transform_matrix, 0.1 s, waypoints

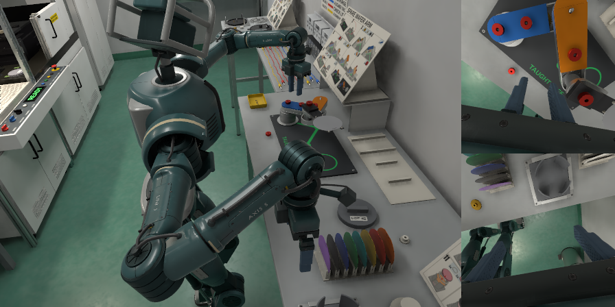R 284 -445 263, 1 0 -100, -1 -100 0, 110. L 461 311 213, 0 -1 -100, 51 -86 1, 34. Base. Camera 157 -886 837, 2 80 -60, 99 -8 -9
right matrix: 1.000 -0.007 0.005 0.284 -0.007 -1.000 0.000 -0.445 0.005 0.000 -1.000 0.263; gripper: 0.110
left matrix: 0.861 0.508 -0.004 0.461 0.508 -0.861 -0.009 0.311 -0.008 0.006 -1.000 0.213; gripper: 0.034
base: 0.000 0.000 0.000

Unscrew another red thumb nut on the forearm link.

right matrix: 1.000 0.000 0.000 0.283 0.000 -1.000 0.000 -0.444 0.000 0.000 -1.000 0.262
left matrix: 0.995 0.100 -0.001 0.510 0.100 -0.995 -0.008 0.297 -0.002 0.008 -1.000 0.213
base: -0.001 0.000 -0.001
